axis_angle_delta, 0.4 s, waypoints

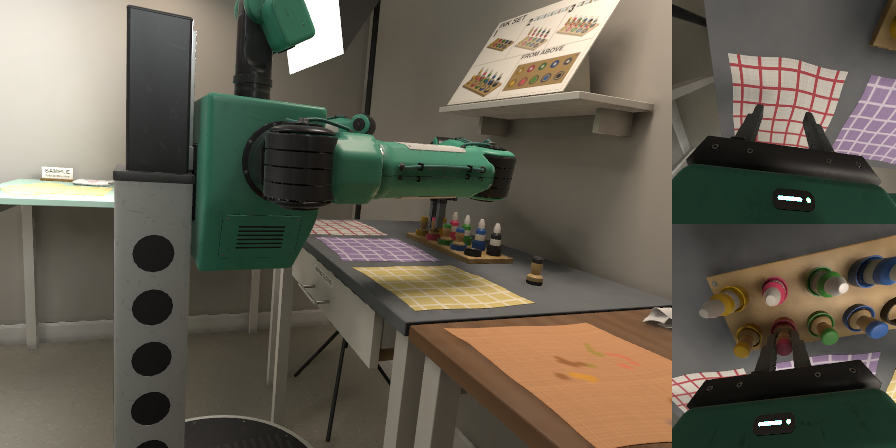R 632 122 861, -1 0 -100, -9 -100 0, 21. L 500 375 920, 0 0 -100, -10 -99 0, 59. Base. Camera -150 -858 1040, 42 89 -17, 91 -42 8

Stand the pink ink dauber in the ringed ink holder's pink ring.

right position: 0.0 0.0 -1.1; gripper: 1.8
left position: 0.0 0.0 0.0
